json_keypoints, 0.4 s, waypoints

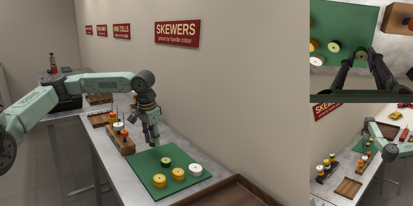R 729 19 75, 17 1 -98, -3 100 0, 34. Camera 359 -573 489, 50 79 -35, 84 -54 0
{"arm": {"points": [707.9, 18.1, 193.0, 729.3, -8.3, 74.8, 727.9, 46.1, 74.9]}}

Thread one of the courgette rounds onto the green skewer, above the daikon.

{"arm": {"points": [694.6, 72.1, 267.3, 716.0, 46.9, 149.0, 714.5, 99.1, 149.1]}}
